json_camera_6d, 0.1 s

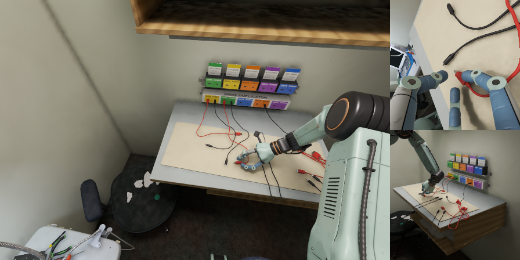R 226 146 780, -76 41 50, 65 50 58, 26, tips 0 -22 147, 18 11 147, -18 11 146. Base. Head 8 50. Camera 1554, 0 -64 -77
{"arm": {"position": [0.226, 0.146, 0.780], "rotation": [0.010, -0.765, 0.644, 0.646, 0.497, 0.579], "gripper": 0.026, "thumb": [0.000, -0.022, 0.147], "index": [0.018, 0.011, 0.147], "middle": [-0.018, 0.011, 0.146]}, "base": [0.000, 0.000, 0.000], "head": [0.141, 0.871]}

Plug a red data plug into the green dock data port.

{"arm": {"position": [0.221, 0.152, 0.788], "rotation": [0.009, -0.765, 0.644, 0.646, 0.496, 0.580], "gripper": 0.027, "thumb": [0.000, -0.022, 0.147], "index": [0.018, 0.011, 0.147], "middle": [-0.019, 0.011, 0.147]}, "base": [0.000, 0.000, 0.000], "head": [0.141, 0.872]}
